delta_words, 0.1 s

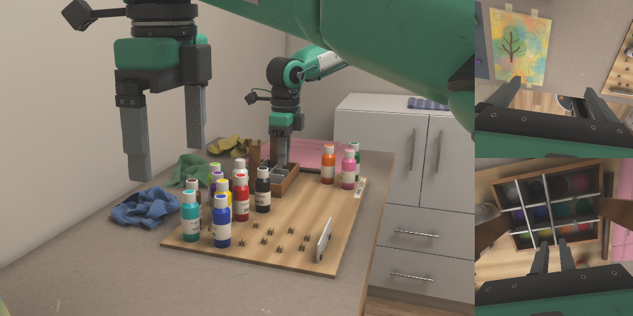R 109 343 1084, -1 100 0, 35 0 94, 18. L -73 143 481, 0 100 0, 37 0 93, 110. Base. Camera 1242, 0 30 95, 100 1 0

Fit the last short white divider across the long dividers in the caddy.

R right 3 up 6 near 23 ccw 7 L right 0 B500500500
